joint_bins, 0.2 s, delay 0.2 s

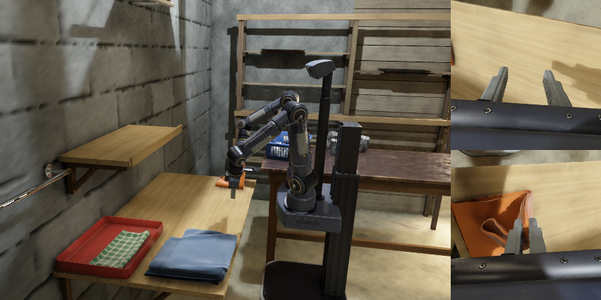R joints -61 31 -75 111 38 68 -31, 392 -140 141, -1 43 -90, -3 90 43, 8. L joints -39 14 -67 111 22 63 -36, 379 275 131, 10 -42 -90, -2 91 -42, 50. Torso joints 417. Base. Camera 172 1816 770, 15 -95 -27, -99 -17 2

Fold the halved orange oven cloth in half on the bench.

153 129 139 128 135 132 110 17 128 128 128 128 128 128 128 116 128 128 128 128
